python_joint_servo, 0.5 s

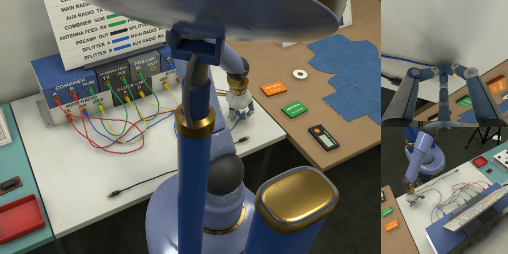R joints 2 43 -47 118 51 29 -9, 385 -308 20, 5 -20 -98, 30 -93 20, 5, tips 0 -10 144, 10 2 145, -11 4 145. Torso joints 505. Base. Camera -390 350 1024, 59 -34 -73, -49 -87 2
arm.servo_j([0.035, 0.749, -0.812, 2.051, 0.882, 0.511, -0.162])
arm.gripper.move(0.005)
arm.move_thumb(0.000, -0.010, 0.144)
arm.move_index(0.010, 0.002, 0.145)
arm.move_middle(-0.011, 0.004, 0.145)
torso.move(0.505)
base.move(0.000, 0.000, 0.000)

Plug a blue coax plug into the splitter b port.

arm.servo_j([0.018, 0.738, -0.833, 2.050, 0.863, 0.528, -0.146])
arm.gripper.move(0.000)
arm.move_thumb(0.000, -0.003, 0.140)
arm.move_index(-0.006, -0.003, 0.135)
arm.move_middle(0.005, -0.003, 0.136)
